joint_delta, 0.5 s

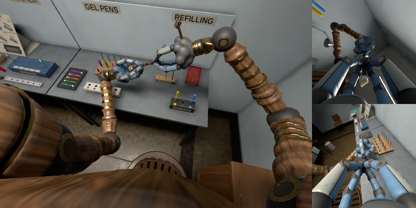R joints 40 57 -71 122 88 -65 135, 560 112 344, -1 86 -51, 43 -45 -78, 6, tips 0 -13 177, 13 0 178, 0 13 178, -13 0 178. L joints 22 9 2 96 126 -102 -154, 560 203 292, 0 -87 50, 100 0 -1, 4, tips 0 13 178, 12 -1 178, 0 -11 178, -13 0 178. Torso joints 365. Camera 100 14 771, 47 10 -88, 22 -98 0

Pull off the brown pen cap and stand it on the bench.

R507502504501511495495494t500521486i469503477m500467475r532500476 L500500500499499500499496t500478484i468501475m500534474r533500475 T501
